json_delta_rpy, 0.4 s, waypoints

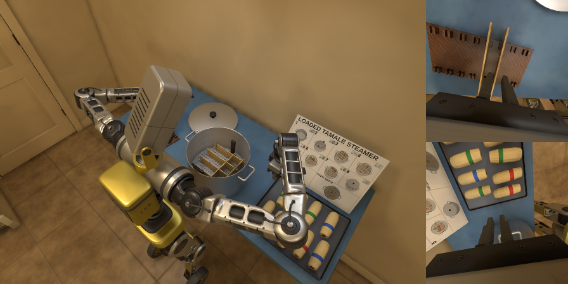R 375 -339 254, 0 0 -100, -100 0 0, 14. L 325 376 103, 0 0 -100, -17 -99 0, 20. Base. Camera -181 -513 1109, 47 43 -77, 66 -75 -2

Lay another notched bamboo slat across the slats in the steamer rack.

{"right": {"position": {"x": -0.1, "y": 0.0, "z": 0.0}}, "left": {"position": {"x": 1.9, "y": -0.1, "z": -39.0}, "rotation": {"roll": 0.0, "pitch": -0.1, "yaw": 0.1}}}
